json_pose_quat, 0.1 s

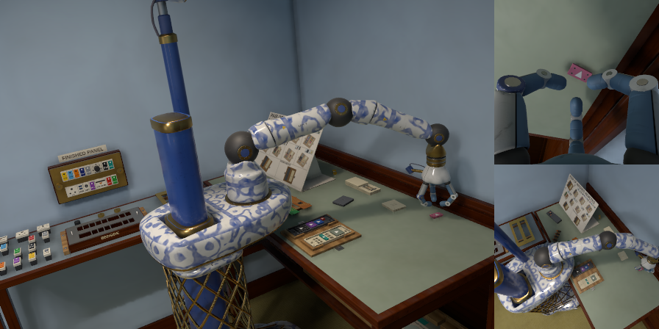R 601 -331 51, 0 0 -100, 96 -28 0, 31, tips 0 -23 133, 21 12 133, -20 11 132. Base. Camera -596 -1138 760, 48 81 -34, 83 -54 -13
{"arm": {"position": [0.601, -0.331, 0.051], "rotation": [0.001, 0.801, 0.598, 0.002], "gripper": 0.031, "thumb": [0.000, -0.023, 0.133], "index": [0.021, 0.012, 0.133], "middle": [-0.020, 0.011, 0.132]}, "base": [0.000, 0.000, 0.000]}

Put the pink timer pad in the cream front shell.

{"arm": {"position": [0.601, -0.331, 0.031], "rotation": [0.001, 0.799, 0.602, 0.002], "index": [0.020, 0.012, 0.132], "middle": [-0.021, 0.011, 0.133]}}
